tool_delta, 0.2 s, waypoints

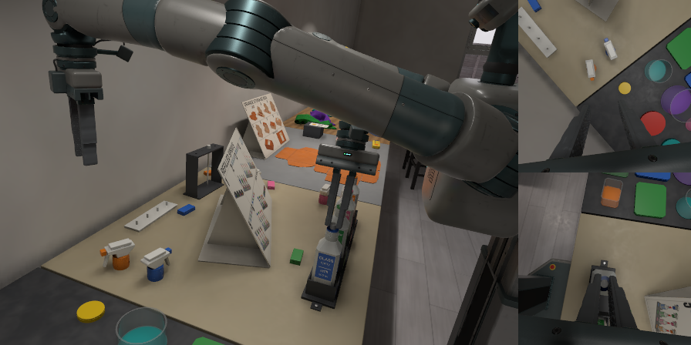R 201 368 691, -12 94 -32, -93 1 36, 14. L -322 244 659, 0 100 0, 63 0 -78, 49. Base. Camera 563, 3 36 93, 100 -9 0

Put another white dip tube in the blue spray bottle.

R500500500500500500508 L500500500 B500500500
